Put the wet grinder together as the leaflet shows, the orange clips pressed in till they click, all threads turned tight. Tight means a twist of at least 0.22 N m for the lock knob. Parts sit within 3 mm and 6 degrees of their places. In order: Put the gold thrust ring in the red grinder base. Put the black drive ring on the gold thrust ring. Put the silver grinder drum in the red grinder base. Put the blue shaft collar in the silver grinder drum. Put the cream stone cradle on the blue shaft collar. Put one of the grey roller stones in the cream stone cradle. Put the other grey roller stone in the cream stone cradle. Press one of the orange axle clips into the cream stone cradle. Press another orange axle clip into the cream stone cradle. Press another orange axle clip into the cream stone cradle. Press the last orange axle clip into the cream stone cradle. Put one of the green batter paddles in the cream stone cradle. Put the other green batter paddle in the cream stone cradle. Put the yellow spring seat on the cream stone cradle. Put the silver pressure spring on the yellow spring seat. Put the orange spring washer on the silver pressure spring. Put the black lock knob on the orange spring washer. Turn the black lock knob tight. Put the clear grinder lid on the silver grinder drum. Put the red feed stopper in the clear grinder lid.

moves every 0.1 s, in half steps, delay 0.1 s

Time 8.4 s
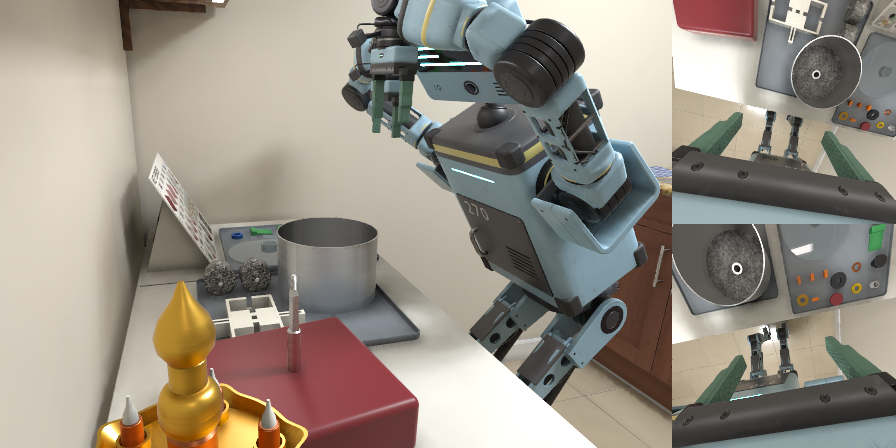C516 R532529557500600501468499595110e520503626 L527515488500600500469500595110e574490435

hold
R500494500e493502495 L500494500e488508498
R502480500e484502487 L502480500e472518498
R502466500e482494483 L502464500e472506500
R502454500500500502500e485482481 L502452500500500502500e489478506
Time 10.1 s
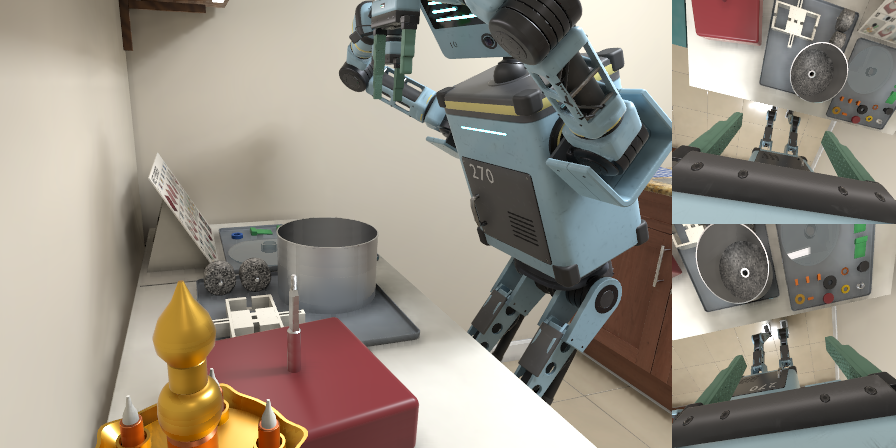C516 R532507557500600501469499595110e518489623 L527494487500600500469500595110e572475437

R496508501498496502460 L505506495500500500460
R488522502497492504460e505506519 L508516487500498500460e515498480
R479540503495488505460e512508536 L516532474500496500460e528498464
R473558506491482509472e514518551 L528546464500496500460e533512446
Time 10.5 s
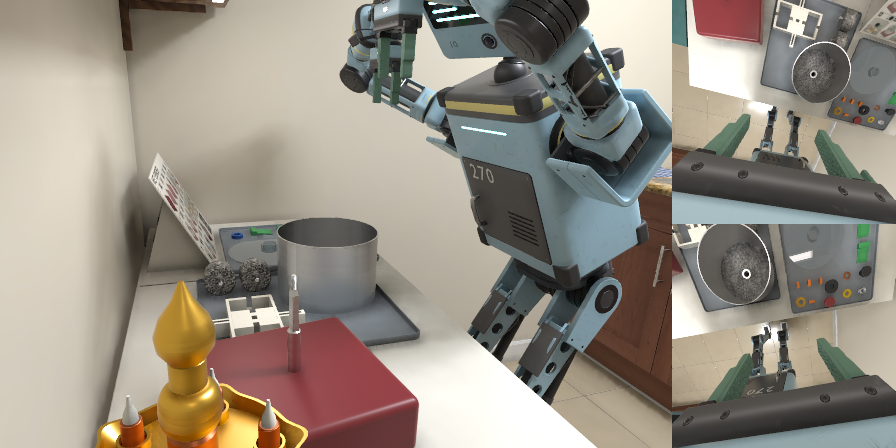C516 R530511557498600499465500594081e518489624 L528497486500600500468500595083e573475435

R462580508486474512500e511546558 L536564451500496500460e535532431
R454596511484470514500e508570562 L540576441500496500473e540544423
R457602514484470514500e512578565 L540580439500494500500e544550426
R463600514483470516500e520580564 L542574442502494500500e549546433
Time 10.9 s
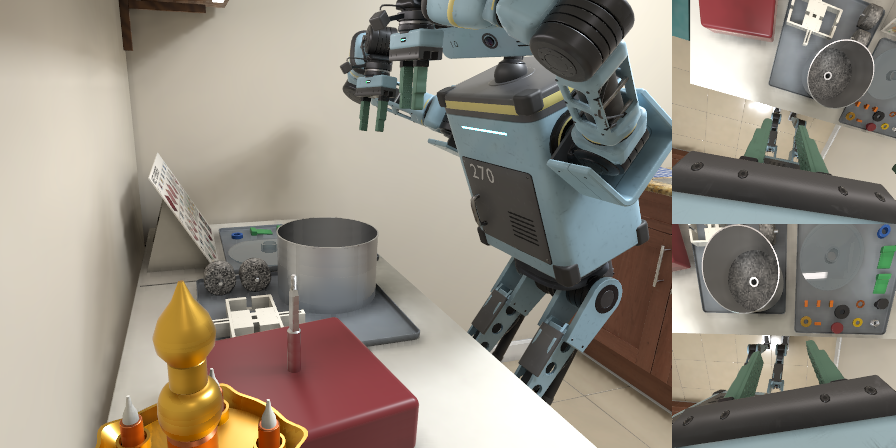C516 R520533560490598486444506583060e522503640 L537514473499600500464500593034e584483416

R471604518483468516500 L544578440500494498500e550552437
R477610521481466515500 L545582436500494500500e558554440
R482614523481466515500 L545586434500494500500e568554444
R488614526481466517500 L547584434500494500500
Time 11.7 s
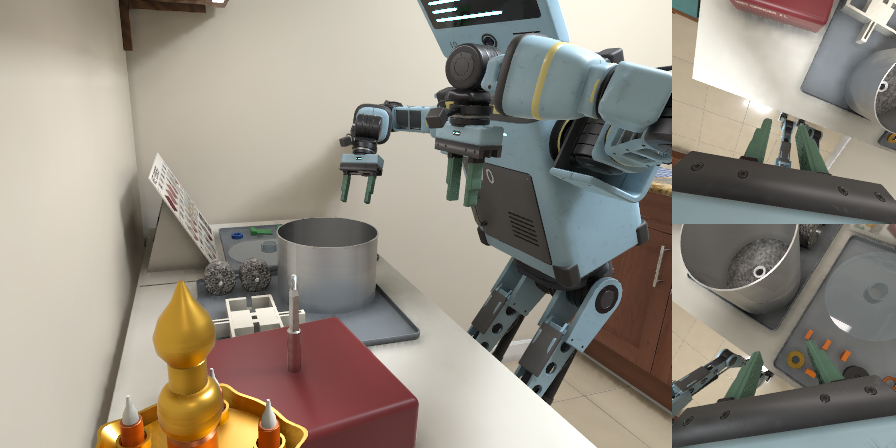C516 R515580570483588456411506546060e546525666 L556549446500600500456499590034e610506395

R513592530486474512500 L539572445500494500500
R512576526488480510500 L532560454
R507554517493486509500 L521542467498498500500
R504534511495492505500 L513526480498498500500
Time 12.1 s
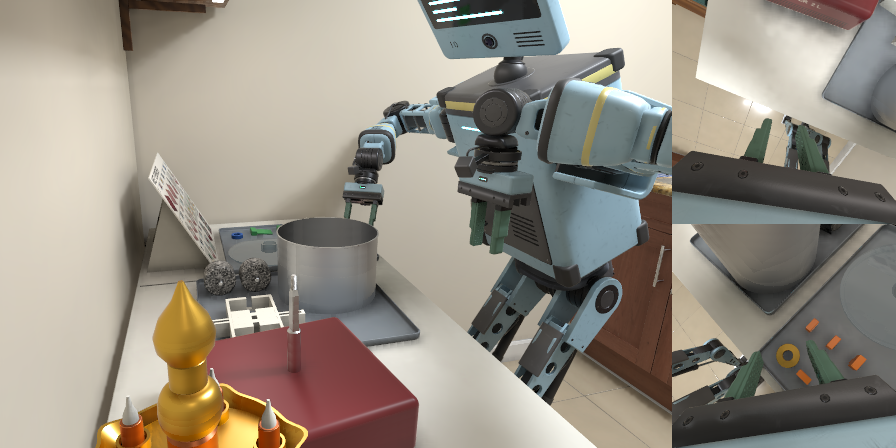C516 R518599576485582445404501528060e556526671 L564564435500600501453499588034e627516392

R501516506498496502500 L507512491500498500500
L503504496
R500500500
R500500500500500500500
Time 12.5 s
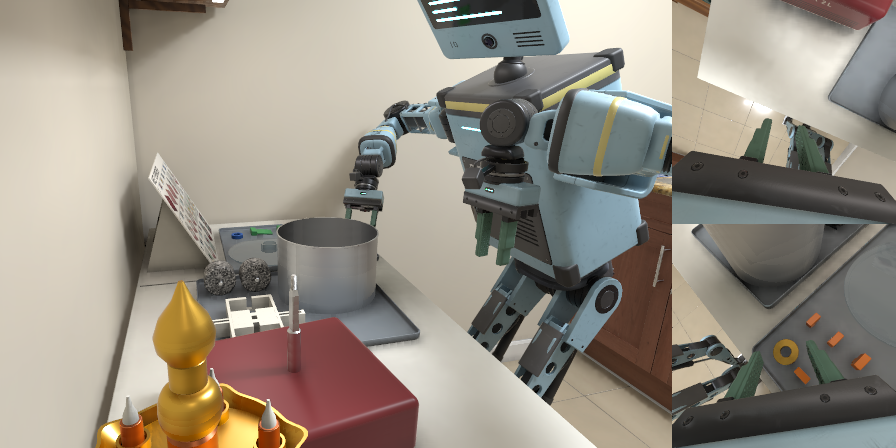C516 R519602577485581443403500525060e557526672 L566566433500600500452499588034e631518392

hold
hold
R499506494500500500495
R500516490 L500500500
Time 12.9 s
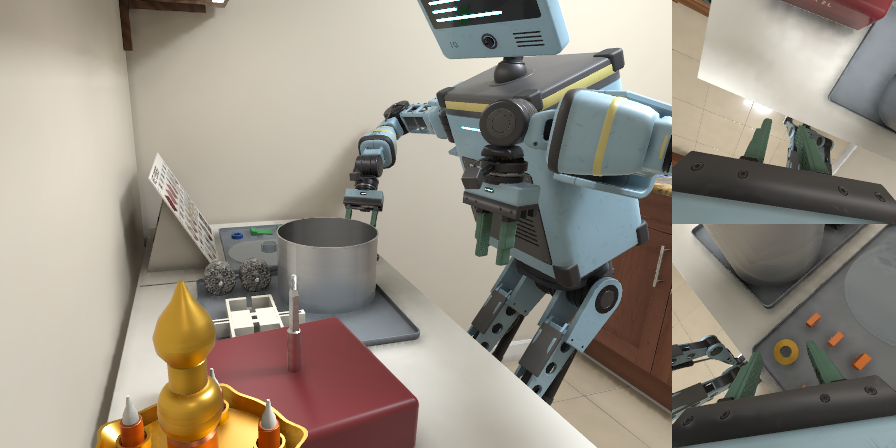C516 R519602577485581443403500525060e557526672 L566566433500600500452500588034e631518392

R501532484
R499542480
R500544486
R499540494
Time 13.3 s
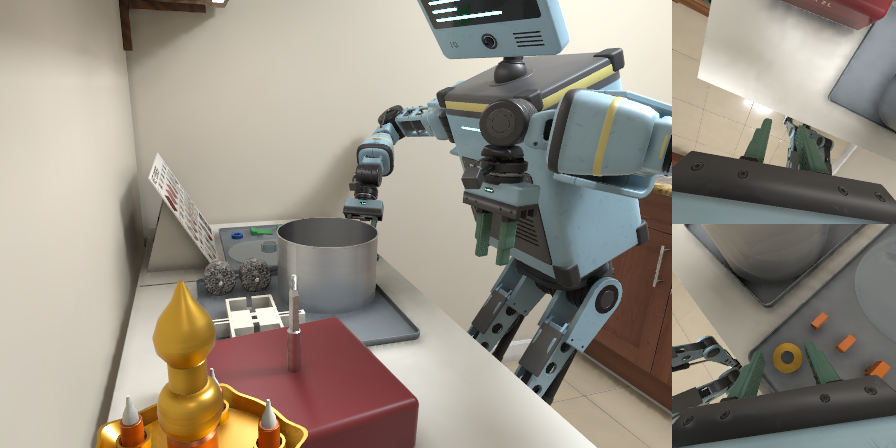C516 R518610573485581443403500525055e552530669 L566566433500600500452500588034e631518392

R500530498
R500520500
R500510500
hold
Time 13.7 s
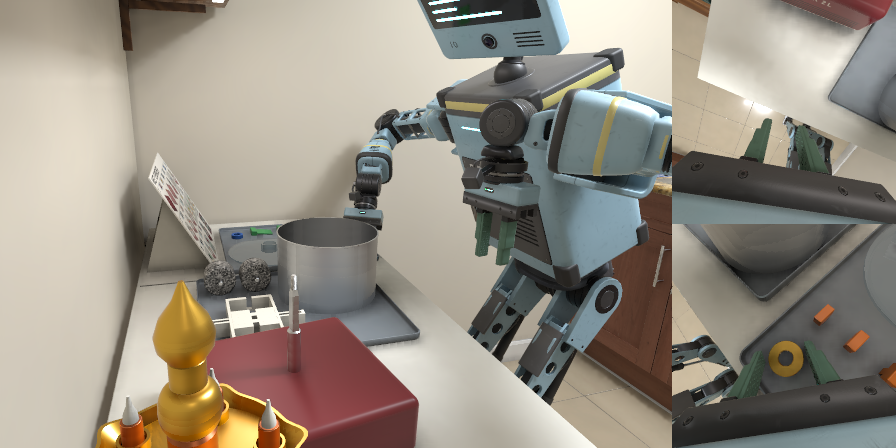C516 R518616573485581443403500525055e550534667 L566566433500600500452500588034e631518392

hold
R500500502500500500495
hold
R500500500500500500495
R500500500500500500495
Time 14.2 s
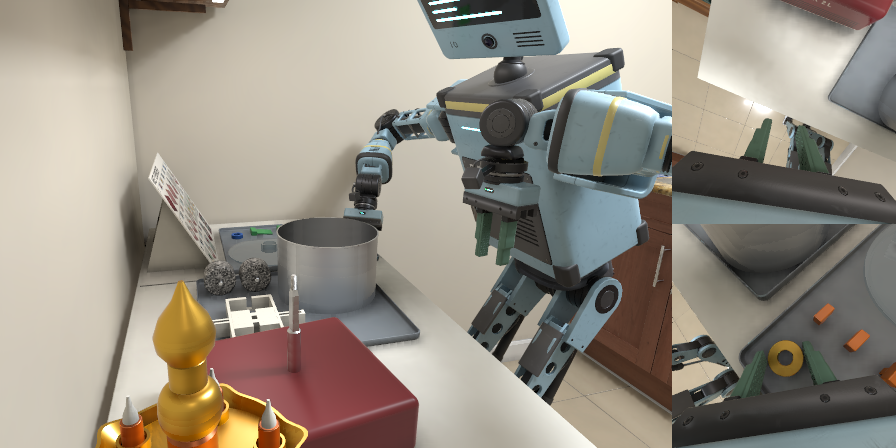C516 R518616573485581443403500525050e550534667 L566566433500600500452500588034e631518392

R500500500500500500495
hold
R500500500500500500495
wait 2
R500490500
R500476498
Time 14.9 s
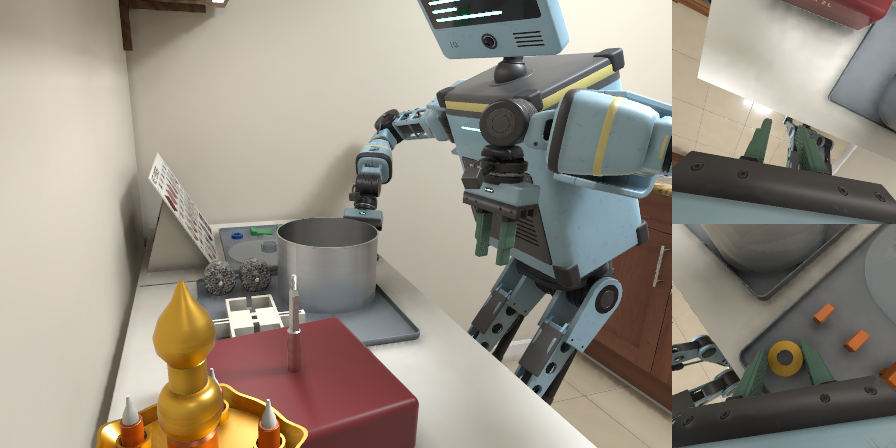C516 R518615573485581443403500525047e550533668 L566566433500600500452500588034e631518392

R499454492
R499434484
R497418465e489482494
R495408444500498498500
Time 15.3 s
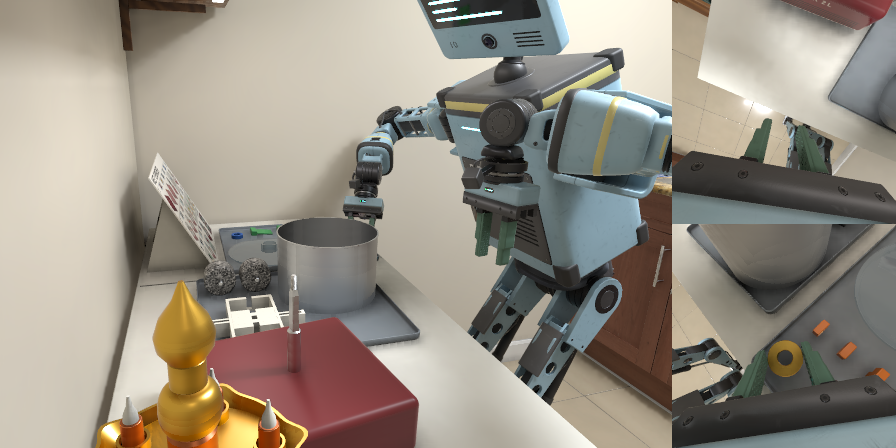C516 R518602569485581443403500526047e550530668 L566566433500600500452500588034e631518392

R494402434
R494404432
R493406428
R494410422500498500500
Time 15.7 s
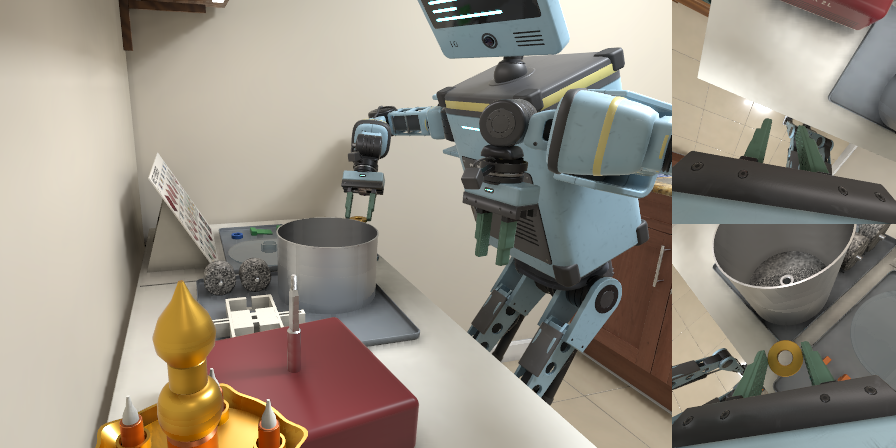C516 R516583556486581443403500525047e542529663 L566566433500600500452500588034e631518392

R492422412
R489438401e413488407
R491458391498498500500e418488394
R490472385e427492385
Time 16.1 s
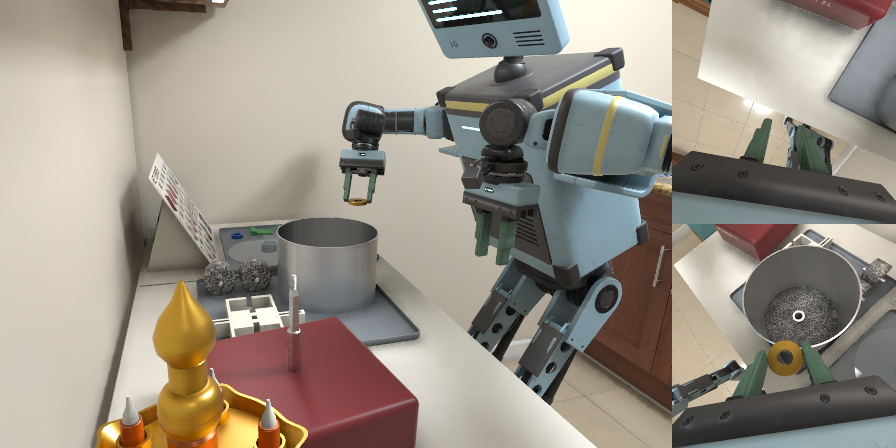C516 R514567536486581443403500524047e524528647 L566566433500600500452500588034e631517392

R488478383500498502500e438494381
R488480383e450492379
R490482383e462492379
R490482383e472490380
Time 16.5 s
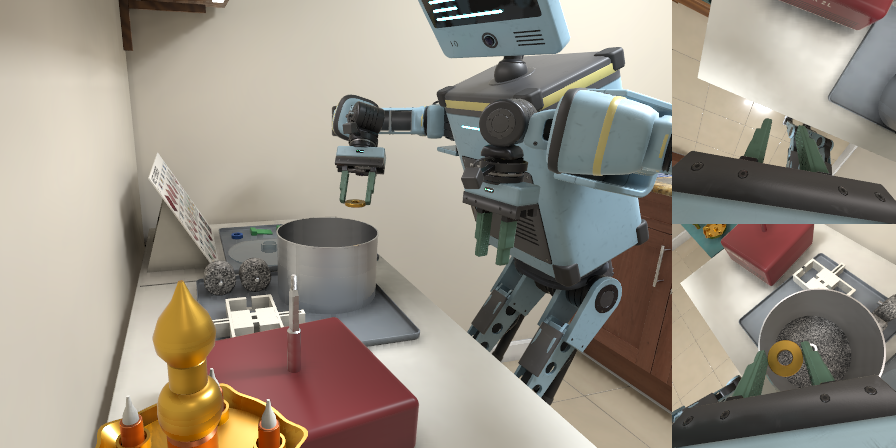C516 R511563510487581443403500523047e510526620 L566566433500600500452500588034e631517392

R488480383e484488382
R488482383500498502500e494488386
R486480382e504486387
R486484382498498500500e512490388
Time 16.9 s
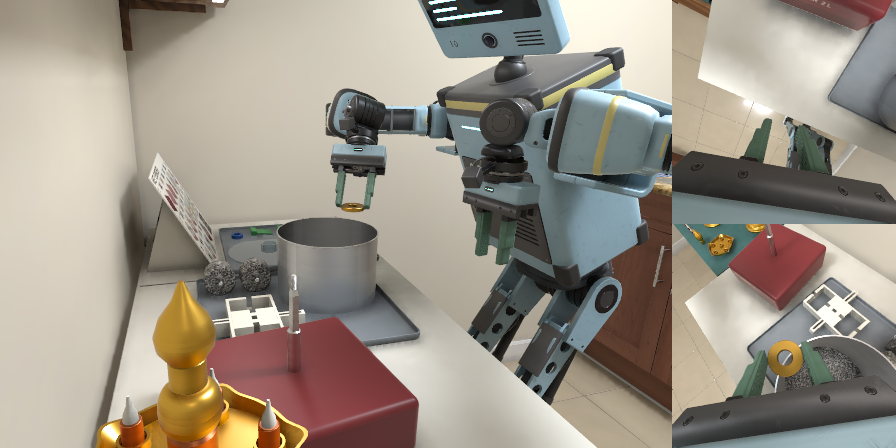C516 R509559484487581443402500522047e506523594 L566566433500600500452500588034e631517392

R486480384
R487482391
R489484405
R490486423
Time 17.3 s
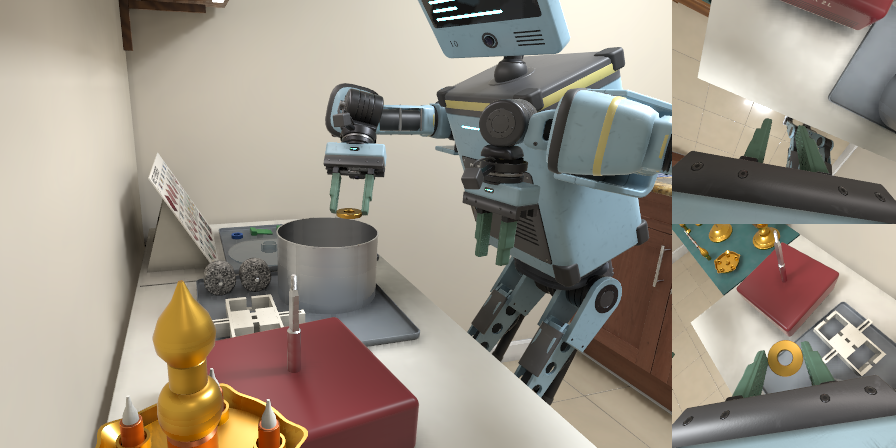C516 R506555459488581443402501521047e510521569 L566566433500600500452500588034e631517392

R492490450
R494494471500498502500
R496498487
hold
